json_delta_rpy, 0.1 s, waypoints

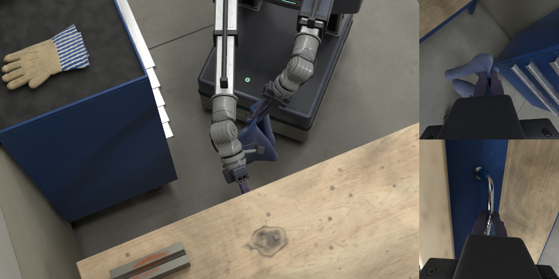R 859 227 797, 58 58 -58, -41 -40 -82, 12. L 557 126 739, 42 -39 -82, 2 -90 44, 7. Camera 1436 458 2708, -35 -20 -91, -39 92 -6

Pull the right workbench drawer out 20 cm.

{"right": {"position": {"x": -0.2, "y": -0.1, "z": 0.2}, "rotation": {"roll": -0.2, "pitch": -0.4, "yaw": 0.2}, "grip": 0.00}, "left": {"position": {"x": -0.3, "y": -0.2, "z": 0.4}, "rotation": {"roll": -0.1, "pitch": 0.0, "yaw": 0.0}, "grip": 0.07}}
